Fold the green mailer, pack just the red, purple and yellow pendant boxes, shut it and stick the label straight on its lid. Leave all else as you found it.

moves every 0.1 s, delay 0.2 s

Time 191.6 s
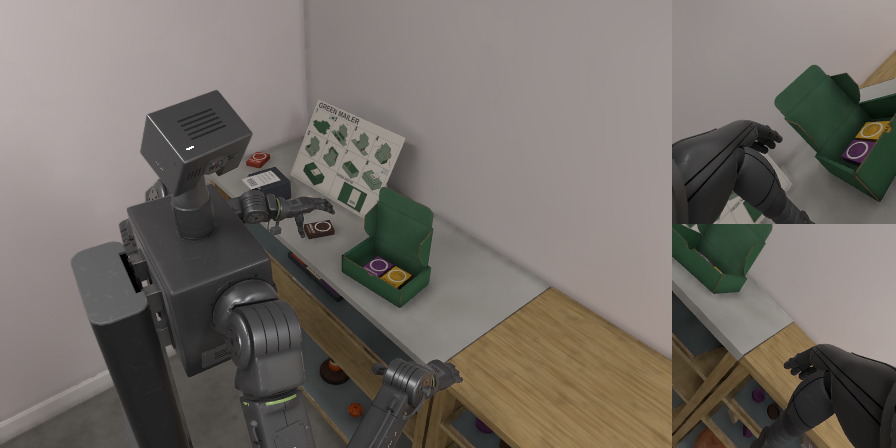C536 R552736431512598513568482571080t513490603i518589604m503590606r490590602l476588586e490714347 L487720558547585523423553463081t512515601i518408602m503407603r490407601l476408583e377705520

B510567487
B510568487
B510568488
B511566488
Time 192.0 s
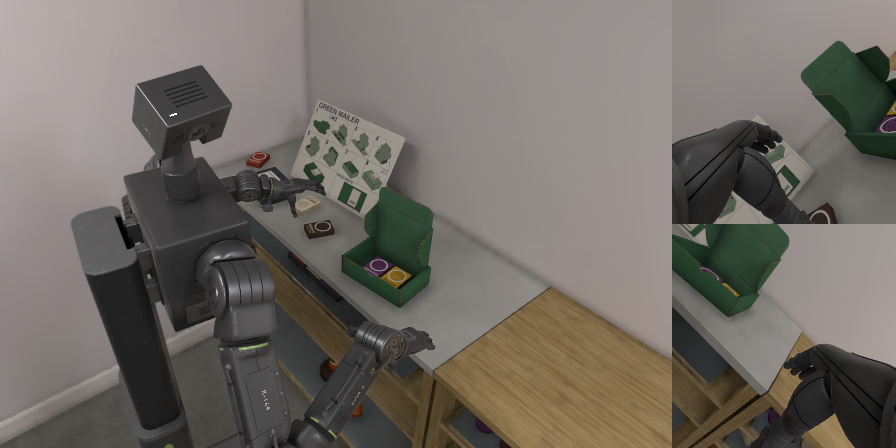C536 R540736453513598512571483568080t513490603i518589604m503590606r490590602l476588586e476714371 L481720583548585521422552466081t512515601i518408602m503407603r490407601l476408583e369705548

B510564488
B509561489
B508558490
B508553490
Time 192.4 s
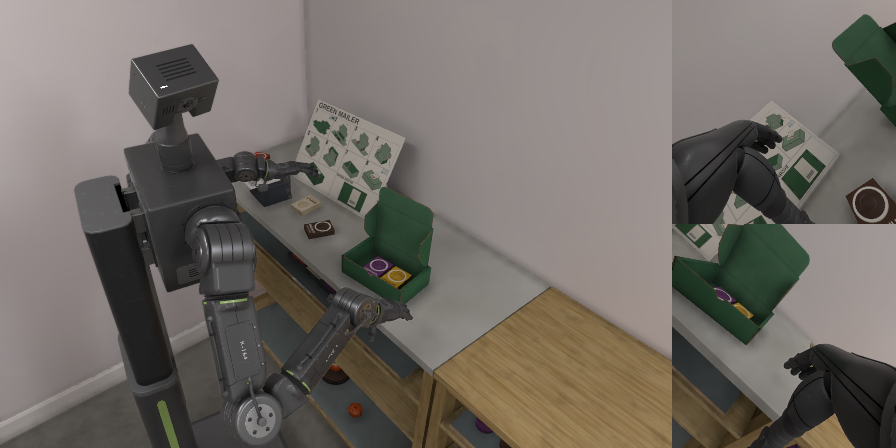C536 R530736476513598512573483566080t513490603i518589604m503590606r490590602l476588586e463714396 L475721608549585519421552469081t512515601i518408602m503407603r490407601l476408583e363705577

B507548491
B506541492
B505535494
B505528495
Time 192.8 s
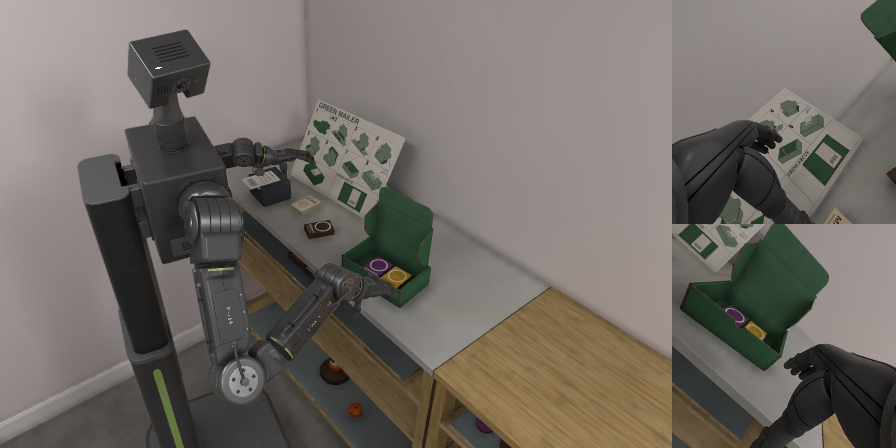C536 R523736494513598511575483564080t513490603i518589604m503590606r490590602l476588586e453714417 L471721627549585517420552471081t512515601i518408602m503407603r490407601l476408583e358705601

B503521496
B502514497
hold
hold
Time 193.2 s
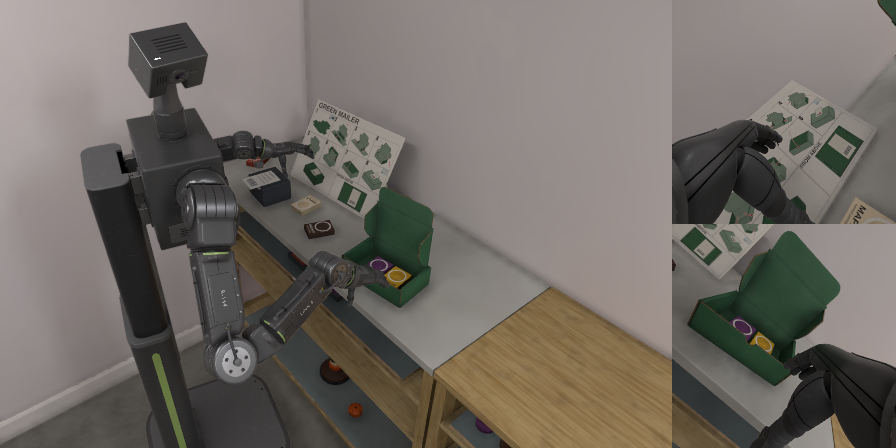C536 R520736503513598511576483563080t513490603i518589604m503590606r490590602l476588586e448714428 L470721637550585517419552472081t512515601i518408602m503407603r490407601l476408583e356705614

hold
hold
hold
hold
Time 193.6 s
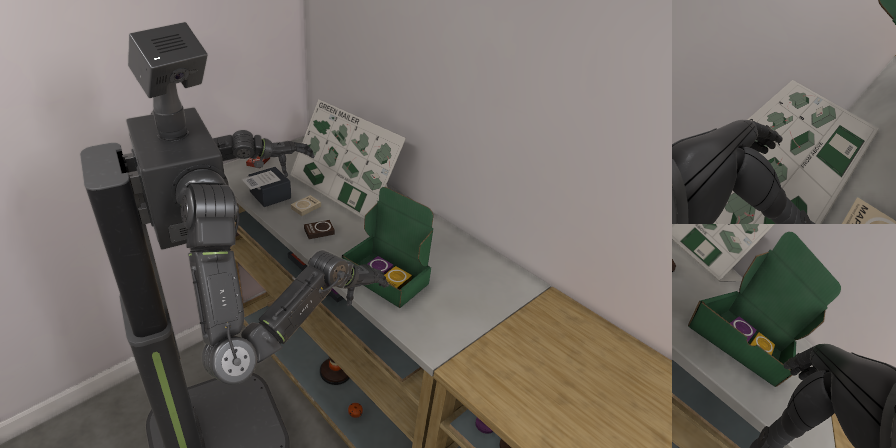C536 R520736503513598511576483563080t513490603i518589604m503590606r490590602l476588586e447714429 L470720637550585517419553473081t512515601i518408602m503407603r490407601l476408583e356705615

hold
hold
hold
L495501506499498501500t500504497i500495497m500495497r500495497l500496497
